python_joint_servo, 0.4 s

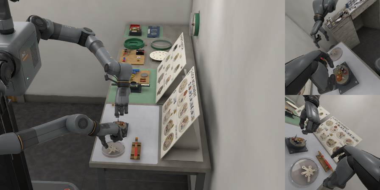R joints 2 65 -34 125 23 -34 36, 518 -201 107, 24 12 -96, 86 44 27, 47, tips 17 5 123, 28 92 125, 6 44 74, -13 40 66. L joints 50 47 -62 103 86 -53 -34, 518 19 90, 0 -2 -100, -3 100 -2, 9, tips 17 -28 107, 26 -64 109, 6 -43 74, -13 -40 66. Torso joints 762. Base. Camera 684 -1330 1092, -3 84 -55, 100 5 1
right.servo_j([0.026, 1.131, -0.588, 2.181, 0.393, -0.590, 0.632])
right.gripper.move(0.047)
right.move_thumb(0.017, 0.005, 0.123)
right.move_index(0.028, 0.092, 0.125)
right.move_middle(0.006, 0.044, 0.074)
right.move_ring(-0.013, 0.040, 0.066)
left.servo_j([0.876, 0.827, -1.084, 1.800, 1.506, -0.927, -0.597])
left.gripper.move(0.009)
left.move_thumb(0.017, -0.028, 0.107)
left.move_index(0.026, -0.064, 0.109)
left.move_middle(0.006, -0.043, 0.074)
left.move_ring(-0.013, -0.040, 0.066)
torso.move(0.762)
base.move(0.000, 0.000, 0.000)

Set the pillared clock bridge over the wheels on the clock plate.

right.servo_j([0.320, 1.295, -0.842, 2.136, 0.839, -0.473, 0.289])
right.gripper.move(0.028)
right.move_thumb(0.017, 0.016, 0.123)
right.move_index(0.026, 0.075, 0.125)
left.servo_j([0.755, 1.002, -1.022, 1.955, 1.371, -0.784, -0.326])
left.move_index(0.025, -0.064, 0.109)
left.move_middle(0.006, -0.044, 0.074)
